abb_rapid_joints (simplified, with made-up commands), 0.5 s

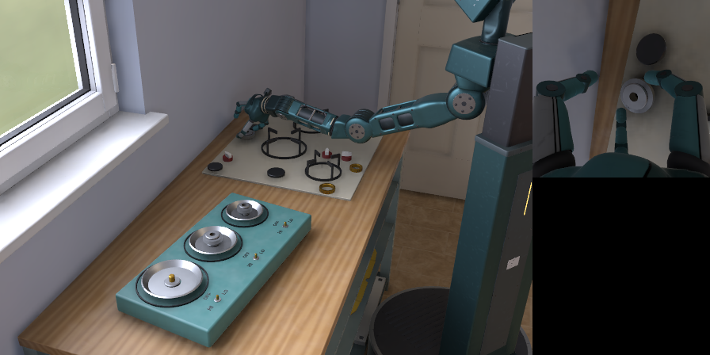R joints -33 57 42 -40 -24 -140, 756 367 50, 62 19 -76, -72 -22 -65, 77, tips 0 -47 153, 40 23 152, -40 23 152. Torso joints 449. Base. Camera -1082 1299 1004, 76 -42 -49, -49 -87 -1
MoveAbsJ [-32.5,57.4,42.3,-39.7,-24.3,-140.2], v10, fine, tool0;
g_MoveTo 76.7;
Set_thumb [0.0,-47.0,152.6];
Set_index [40.4,23.3,152.4];
Set_middle [-40.1,23.1,152.4];
Set_torso [448.8];
Set_base [0.0,0.0,0.0];

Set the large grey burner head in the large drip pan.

MoveAbsJ [-32.5,57.2,39.8,-44.0,-22.2,-135.6], v40, fine, tool0;
g_MoveTo 76.3;
Set_thumb [0.0,-47.3,152.6];
Set_index [40.8,23.4,152.5];
Set_middle [-36.8,21.2,152.4];
